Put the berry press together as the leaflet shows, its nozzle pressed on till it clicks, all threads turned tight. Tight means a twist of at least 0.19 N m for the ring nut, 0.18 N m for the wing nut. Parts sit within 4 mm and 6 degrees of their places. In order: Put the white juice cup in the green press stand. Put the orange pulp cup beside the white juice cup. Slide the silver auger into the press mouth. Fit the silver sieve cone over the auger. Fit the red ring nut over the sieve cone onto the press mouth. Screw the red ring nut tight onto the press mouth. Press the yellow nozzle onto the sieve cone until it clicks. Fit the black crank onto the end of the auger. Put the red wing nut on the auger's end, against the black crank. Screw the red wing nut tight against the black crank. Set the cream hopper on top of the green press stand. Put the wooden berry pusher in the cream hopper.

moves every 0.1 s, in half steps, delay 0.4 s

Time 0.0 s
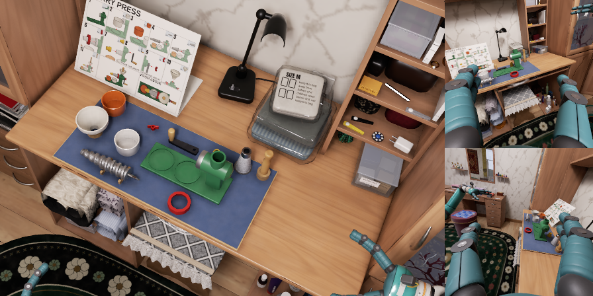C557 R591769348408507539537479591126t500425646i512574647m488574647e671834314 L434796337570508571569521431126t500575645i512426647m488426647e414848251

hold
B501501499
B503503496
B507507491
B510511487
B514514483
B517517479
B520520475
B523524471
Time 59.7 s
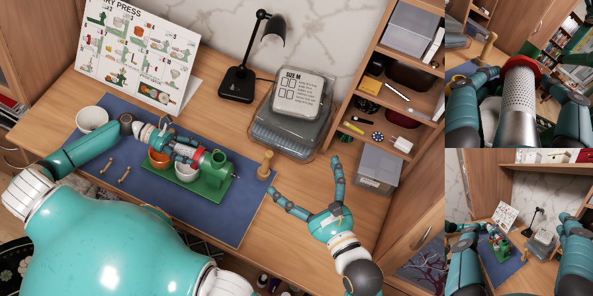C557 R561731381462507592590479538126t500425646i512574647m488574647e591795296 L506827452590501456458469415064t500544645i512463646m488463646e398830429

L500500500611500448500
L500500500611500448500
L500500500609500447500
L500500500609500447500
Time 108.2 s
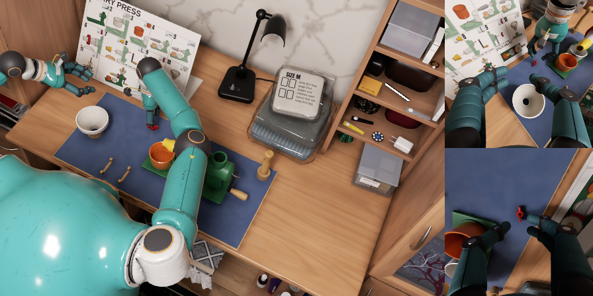C557 R470840495499600500507500600027t500478646i512522646m488521647e503778428 L424807500574561528536500407034t500526645i512475647m488475646e321795446

R500548500t500504500i500496500m500496500
R500538500t500505500m500495500
R500526500t500505500i500496500m500495500
Rt500505500i500496500m500495500
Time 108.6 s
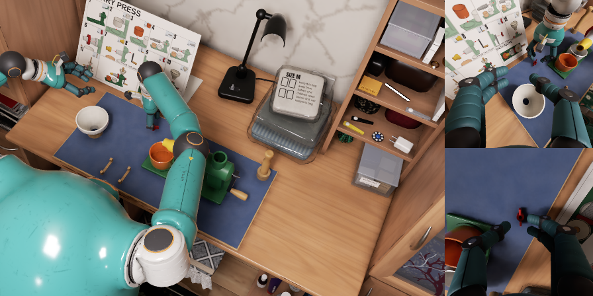C557 R470847495498600499507501600027t500478646i512522646m488521647e502781427 L424807500574561528536500407034t500526645i512475647m488475646e321795446

R500504500t500505500i500496500m500495500
Rt500505500i500496500m500495500
Rt500505500i500496500m500495500
Rt500505500i500496500m500495500
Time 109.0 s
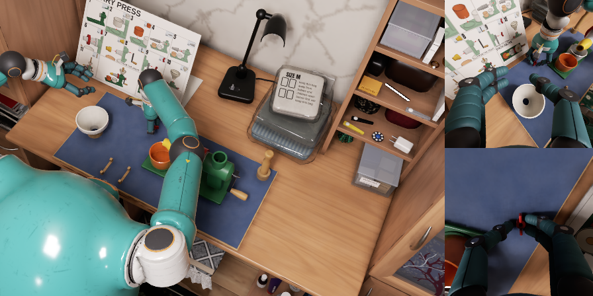C557 R470853495498600499507501600017t500483646i512517646m488516647e500784427 L424807500574561528536500407034t500526645i512475647m488475646e321795446

Rt500500499i500495500m500499500
Rt500503498i500498499m500497498
Rt500508496i500496498m500494497
R500498500t500510496 L502500499t500505500i500495500m500495500
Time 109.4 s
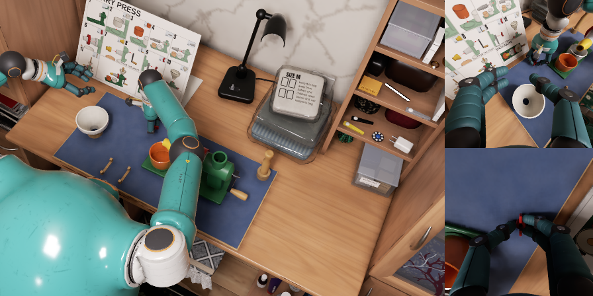C557 R470853495498600500507501600008t500487646i512514647m488512647e500784427 L424807500574561528536500407034t500526645i512475647m488475646e321795446

R502480500500498502500t500509497i500496498 L517500488500502500500t500513500i500487500m500487500
R511460498501492506500i500495498 L535500473500506500500t500521500i500479500m500479500
R541446491504476519500i500494497m500494498 L560500454498510500500t500519500i500481500m500481500
R572440480507460532500i500493498 L578502440496514501500t500512500
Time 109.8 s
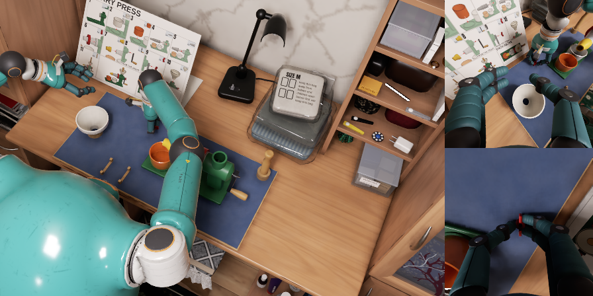C557 R470853495498600500507501600007t500488645i512513646m488511646e500784427 L424807500574561528536500407035t500527645i512474647m488474646e321795446

R597436471513452542500t500509496i500493497m500493497e644500445 L592502429494516501500
R608436461518448545500t500510496i500492497m500492497e638504429 L596502422494516499500
R614440453525450545500e624512416 L595502419494516499500
R613444446529454542500 L593502419496514501500
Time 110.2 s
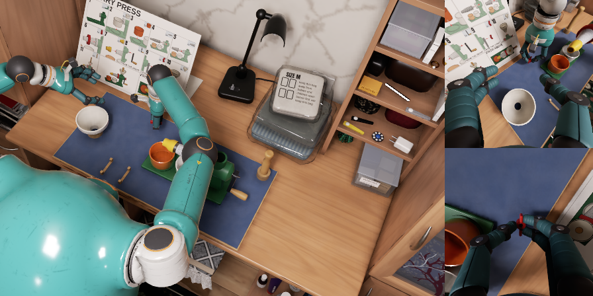C557 R478842493485599501491497600006t500489645i512513646m488511646e516782423 L435807491575562523530499405076t500547645i512454647m488454647e326797452

R613450440535456537500 L594504415494514501500
R608454435541458534500 L592502413494512501500
R605454430549460530500 L588502412496510501500
R602454425555462527500 L584504411496510501500
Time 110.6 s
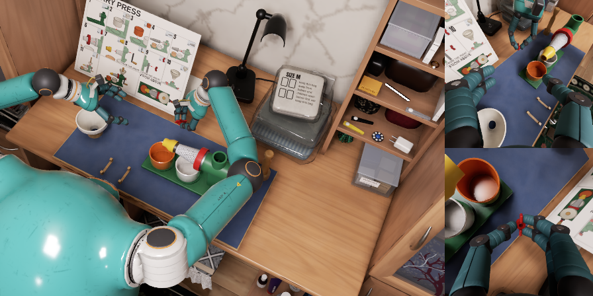C557 R501829484453588508461471588006t500489645i512513646m488511646e543784406 L455808474577563512519495402079t500549645i512452647m488452647e343802462

R599456420560466524500 L581506408496508501500
R598464416564470523500 L579510406
R592476413571474523500 L578514403
R587492409575478522500e508542403 L578522403
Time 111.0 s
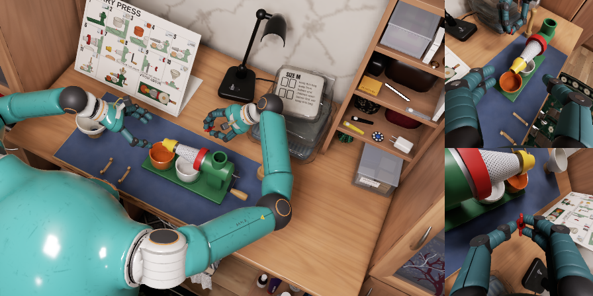C557 R523818469431570520450435557006t500489645i512513646m488511646e557789384 L475809455577563503511491401079t500549645i512452647m488452647e367809468

R568516411577484520500e494554412 L577530407500496500500
R546536418580488519500 L578536411502492499500
R519556428578492516500 L582544421505488497500
R501566441571494512500 L588554432507486497500e583524433
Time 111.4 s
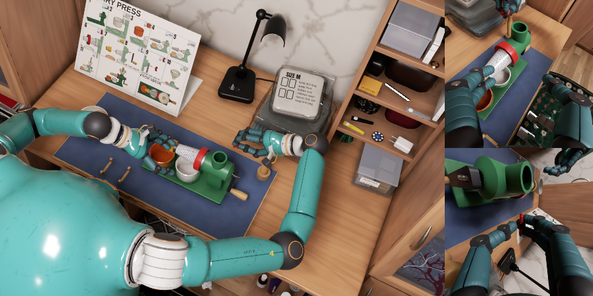C557 R543811450417542536457410506006t500489645i512513646m488511646e562797362 L492812434577564501510490401079t500549645i512452647m488452647e393816464

R492558457554496506500 L592562448507482496500e573518433
R491540475536498504500 L596566465510480494500e565514433
R493520488520498503500 L593566479510480494500e556510435
R497506497 L584562491509480496500e548502443
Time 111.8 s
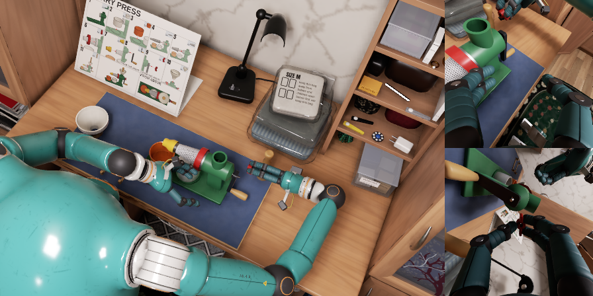C557 R549821435411508546468417454006t500489645i512513646m488511646e555813349 L509821417577563509518493402079t500549645i512452647m488452647e413822451

L564548498507484496500
L542532504505490497500
L519518505
hold
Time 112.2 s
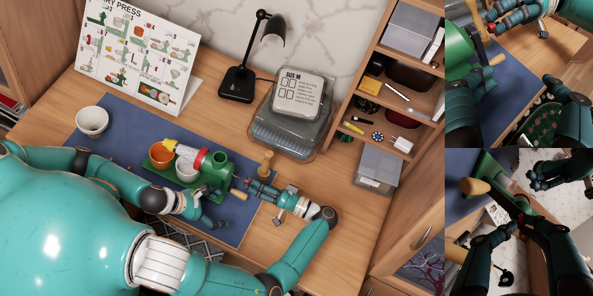C557 R548826431411498546470426439006t500489645i512513646m488511646e551818349 L529835412577559525532499405079t500549645i512452647m488452647e426824437

hold
hold
hold
L500500502
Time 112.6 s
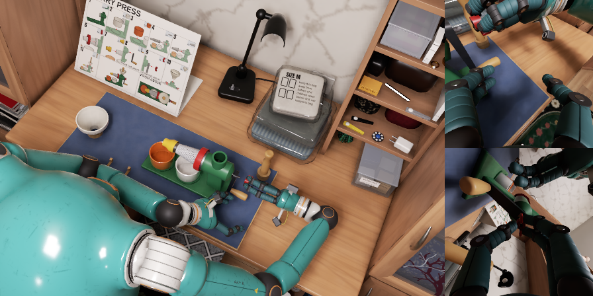C557 R548826431411499545470426439006t500489645i512513646m488511646e551817349 L535839412576557530536501407079t500549645i512452647m488452647e429824433

hold
L500500502
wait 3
R491502504 L507514504
R482502508 L514528509
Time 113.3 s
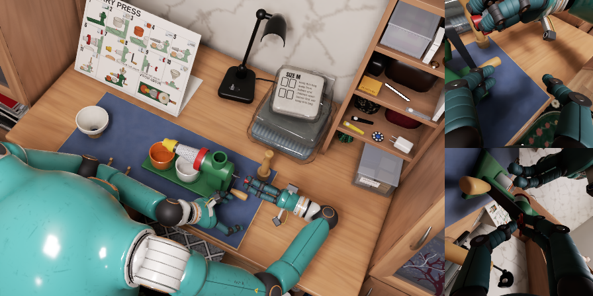C557 R548826431411499545470426439006t500489645i512513646m488511646e551817349 L535839413576557530536501407079t500549645i512452647m488452647e429824433

R481502510500498502500 L518538512
R486500507 L520540513500498500500e505500497
R490500506 L517530514
R493500504 L515518514500500500500
R495500503 L511508513
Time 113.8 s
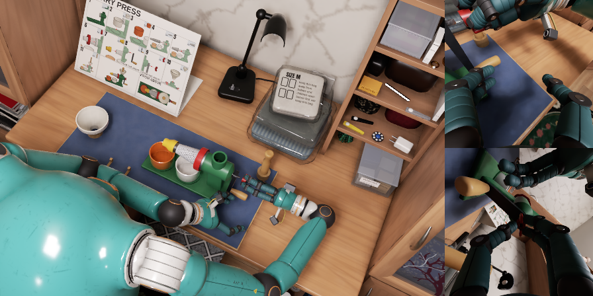C557 R545826433411498545471426439006t500489645i512513646m488511646e550819349 L537844414576557530536501407079t500549645i512452647m488452647e429824432

L510504511
L506502508
hold
hold
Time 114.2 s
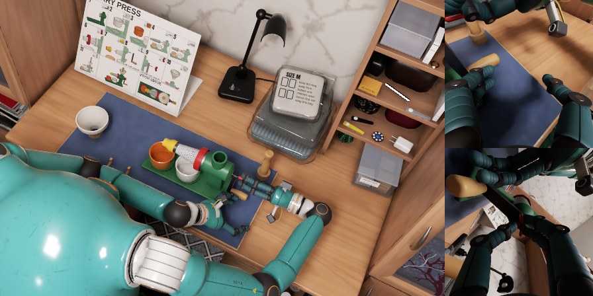C557 R543826434410498545471426439006t500489645i512513646m488511646e550819349 L540849417576557530537500407079t500549645i512452647m488452647e430824432

hold
hold
hold
hold
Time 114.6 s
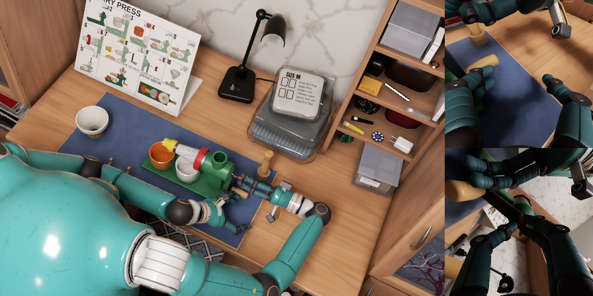C557 R543826434411498545471426439006t500489645i512513646m488511646e550819349 L541849418576557530537500407079t500549645i512452647m488452647e430823433

R495500503
R491500504495500503500
R493502503465500517500
R496502499431500533500e512484491
R496502499407500546500
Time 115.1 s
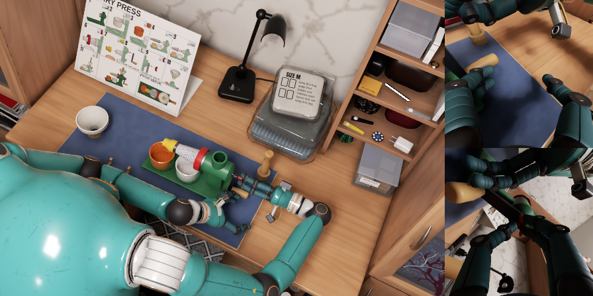C557 R543826434411498545471426439006t500489645i512513646m488511646e550819349 L541849418576557530537500407079t500549645i512452647m488452647e430823432

R499502498398500552500e520476486
R499502498393500555500t500509496m500493497
R497500497391500555500t500507497i500493498m500494498
R499500498391500555500t500508496i500493497m500493497e522470487
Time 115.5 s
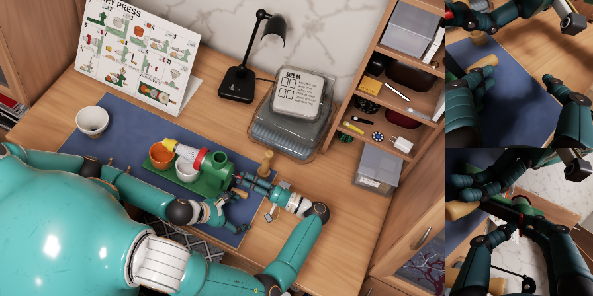C557 R542826434411498545490403477006t500489645i512513646m488511646e551817348 L541849418576557530536501407079t500549645i512452647m488452647e430823432

R499498498391500553500t500507497i500494498m500493498
R498498500391500553500m500494498
R498498500393500555500e519466496
R498498500393500555500t500506498
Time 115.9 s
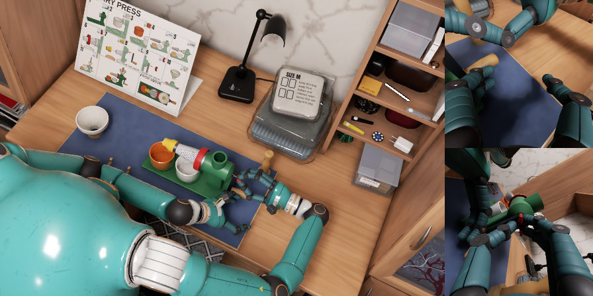C557 R542826434411497545529419552006t500489645i512513646m488512646e556812345 L541849418576557530537500407079t500549645i512452647m488452647e430823432

R500498500391500553500t500508497m500493498
R500498500393500553500t500507497m500494498
R500498502396500552500t500509497i500494498m500493498e508484502
R500498502396500552500t500510496i500493497m500493497e501496502
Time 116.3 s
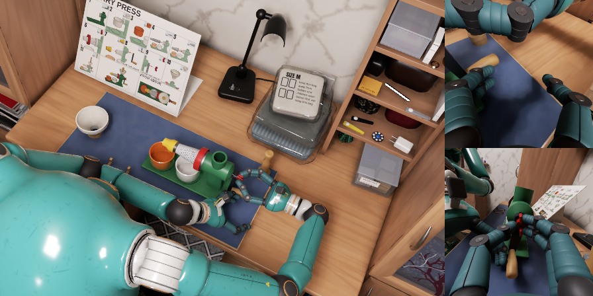C557 R541826433411498546546495589006t500489645i512513646m488512647e560804344 L541849418576557530537501407079t500549645i512452647m488452647e430823432

R501500502396500552500m500492497e500502502
R501500502398500552500i500493497e500504502
R501500502398500552500i500494498m500494498e497506503
R501500502396500550500i500493497m500494497e497504503
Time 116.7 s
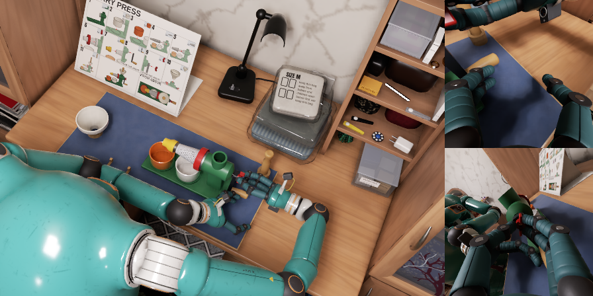C557 R541825434411499546531573561006t500488646i512512646m488511647e562801344 L541849418576557530537501407079t500549645i512452647m488452647e430823432

R501502504396500552500e499502504
R501502504398500552500t500509496i500494498m500494498e499504506
R501502502396500552500t500510496e497506505
R501504502396500550500t500511495i500494498m500493498e495508505
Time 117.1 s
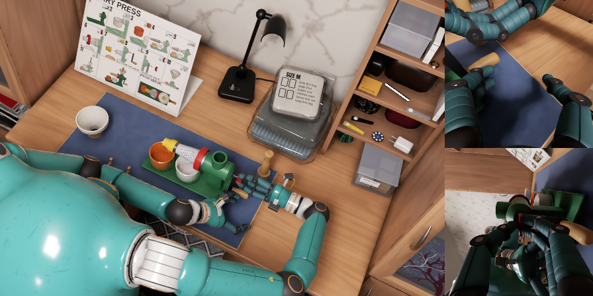C557 R542825434411499545495600492006t500488646i512512646m488511646e561802344 L541849418576557530537501407079t500549645i512452647m488452647e430823432

R501504502396500552500
R500504502400500551500m500492497e503496505
R500504502405500546500
R500504500426500536500
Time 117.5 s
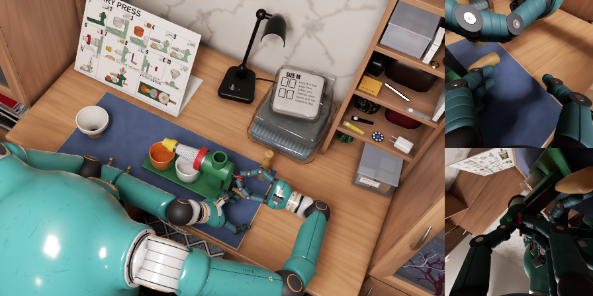C557 R542825435411499545463559428006t500488646i512512646m488511647e561803346 L541849418576557530537500407079t500549645i512452647m488452647e430823432

R500502500461500520500
R500502500
hold
hold
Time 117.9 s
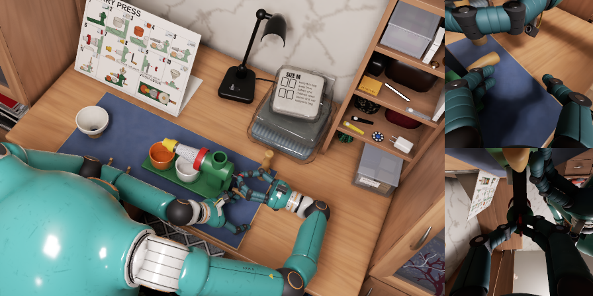C557 R542826435410499544456490411006t500489645i512512646m488511647e562801347 L541849418576557530537500407079t500549645i512452647m488452647e430823432

Rt500506498i500496499m500495499
R502502499t500501500i500499500m500499500
R507502496t500499500i500501500m500501500
R510500492502500499500t500497500i500503500m500503500
R515500489510502494500t500496499i500504499m500504499
R519498490521502488500t500493499i500507500m500507499
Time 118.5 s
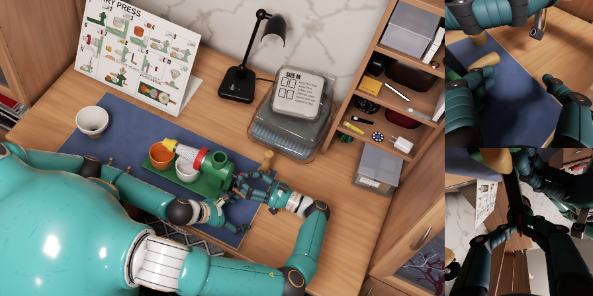C557 R542826435410498544456483412007t500488646i512512646m488512647e562801347 L541849418576557530537500407079t500549645i512452647m488452647e430823432

R518498492542500479500i500505501
R514498493565500470500t500495500e484532500
R507498497585500460500e471552499
R502498499598500451500i500501500
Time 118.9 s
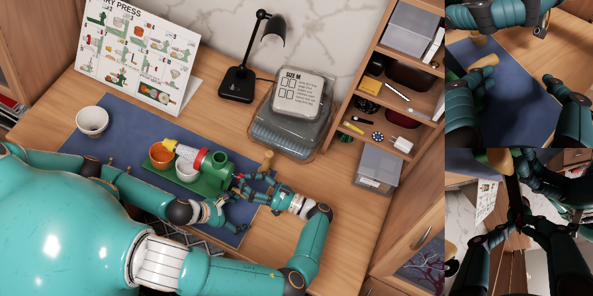C557 R545826433411499545455492411015t500484645i512516646m488516646e562800346 L541849418576557530537500407079t500549645i512452647m488452647e430823432

R500500498604500448500
R500498500607500447500
R500500500607500447500
R500498500605500446500
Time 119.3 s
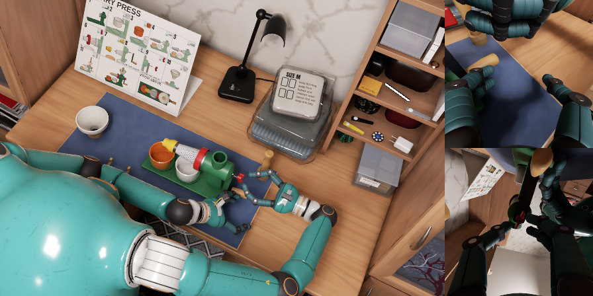C557 R547826432411499545461554425024t500479645i512520647m488520646e558808346 L541849418576557530537500407079t500549645i512452647m488452647e430823432

R499500498602500448500
R499500498602500450500
R499500498604500448500e486518507
R500500500605500446500
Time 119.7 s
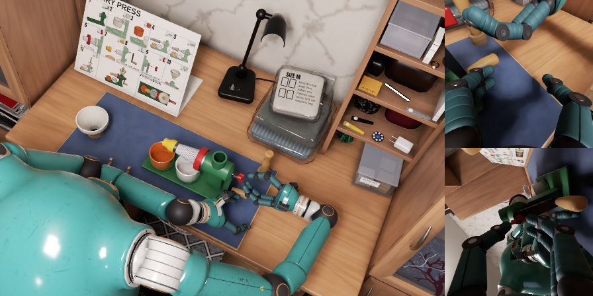C557 R547825431411499545493599489024t500479645i512520647m488520646e554814347 L541849418576557530537500407079t500549645i512452647m488452647e430823433

R500500500607500447500
R498502500607498447500
R498502500605498446500
R500502500607500447500
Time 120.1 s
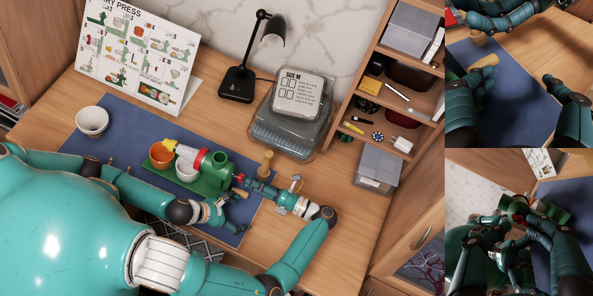C557 R547825431411499546530575559024t500479645i512520647m488520646e550818348 L541849418576557530537500407079t500549645i512452647m488452647e430823432

R500502500607500447500
R500502500605500446500
R500500502607500447500
R500500502607500447500e499502506
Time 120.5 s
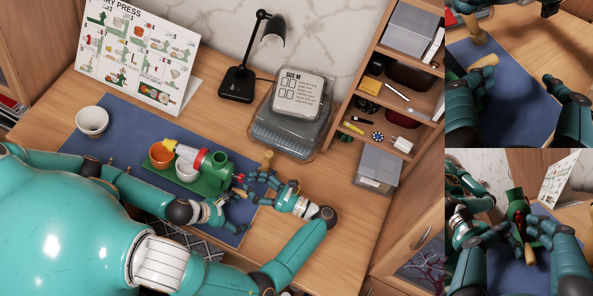C557 R547826431411499545545497589024t500479645i512520647m488520646e546823351 L541849418576557530537500407079t500549645i512452647m488452647e430823432

R500502500605500446500
R502502499605500446500e501498502
R500500502607498447500e506494499
R501500502607500447500e507494497
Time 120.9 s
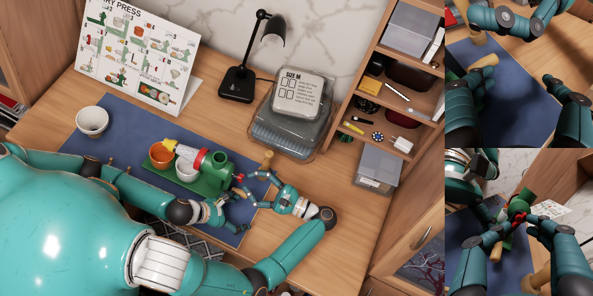C557 R547826431411498546525415547024t500479645i512520647m488520646e544825354 L541849418576557530537500407079t500549645i512452647m488452647e430823432

R502502500607500447500e505498497
R500500500607500447500
R498500501605500446500e500500500
R495498503602500448500
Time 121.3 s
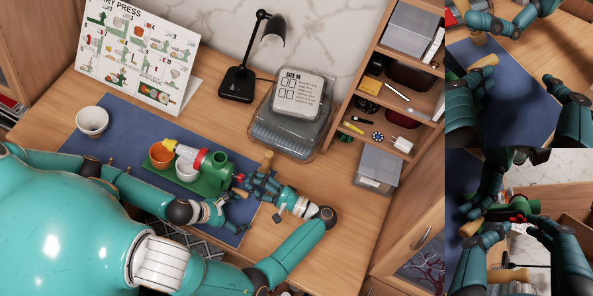C557 R547826431411498545492402481024t500479645i512520647m488520646e544824354 L541849418576557530537500407079t500549645i512452647m488452647e430823432

R490500506567500466500
R482500508527500488500t500503500i500496500m500497500
R481498510t500504500i500495500m500496500
R484500509498500500500t500504500i500495500m500496500
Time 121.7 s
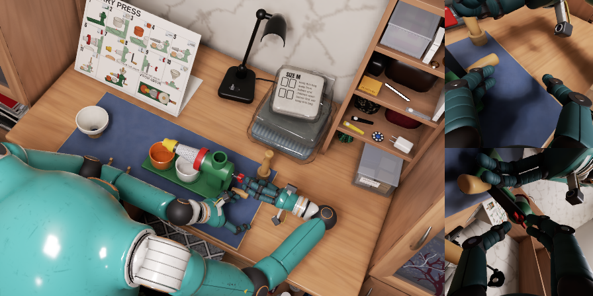C557 R547826431411499545461452421024t500479645i512520647m488520646e544824354 L541849418576557530537500407079t500549645i512452647m488452647e430823433

R488502506489500504500t500504500i500495500m500496500
R495502503477500511500t500504500i500495500m500496500
R498500500447500527500t500504500i500495500m500496500e511492486
R500500500416500542500t500504500i500495500m500501500
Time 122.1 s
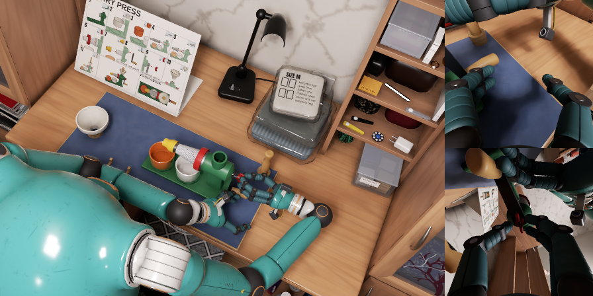C557 R543826433411499545459463417017t500483645i512516647m488517646e542827355 L541849418576557530537500407079t500549645i512452647m488452647e430823432

R500502500400502551500t500499500i500495500
R500500500398502552500t500499500i500495500
R500500498396500552500i500494500m500499500e521482482
R500500500396500552500t500507498i500496498m500494498
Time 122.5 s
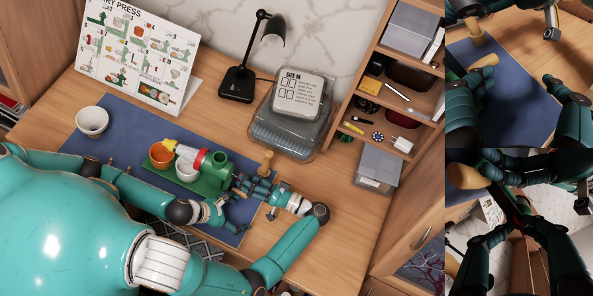C557 R542826434411499545473422443010t500486646i512510647m488516647e543825353 L541849418576557530537500407079t500549645i512452647m488452647e430823432

R500500500396500552500t500513495i500493495m500489496
R500502500398500552500t500517493i500489494m500485495
R500500500398500552500i500489494e522476487
R502500500396500552500
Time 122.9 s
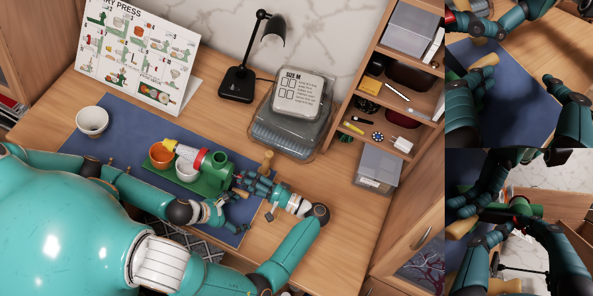C557 R542826433411499545504400506010t500485645i512507647m488518647e547822349 L541849418576557530537500407079t500549645i512452647m488452647e430823432

R502500500396500552500
R502502500396500552500
R502502500396500552500i500490496e521470488
R502502500396500552500
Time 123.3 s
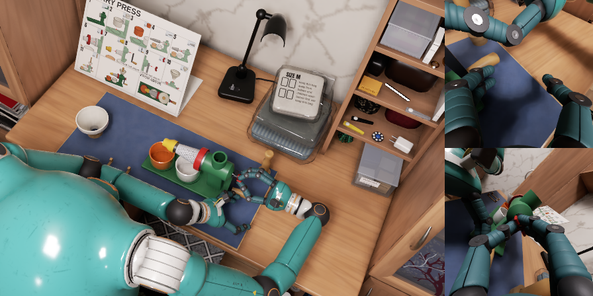C557 R542826433411498545536439570005t500489645i512506645m488515646e551818347 L541849418576557530537501407079t500549645i512452647m488452647e430823432

R502502499396500552500
R500502498396500552500
R500502500396500552500e509484498
R500502500396500552500e502496500
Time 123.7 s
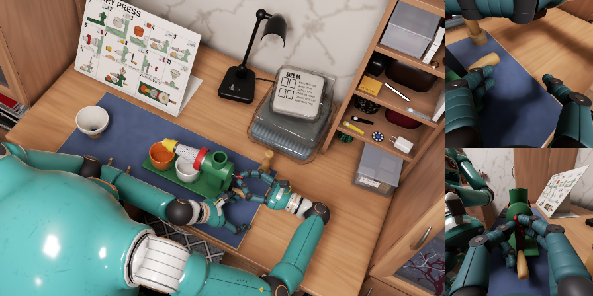C557 R542825433411498545544520588005t500489645i512506646m488515646e556812345 L541849418576557530537500407079t500549645i512452647m488452647e430823432

R500502500396500552500e498506501
R500502500396500552500e498506501
R500502500396498552500e500500502
R500502500396498552500e500500502
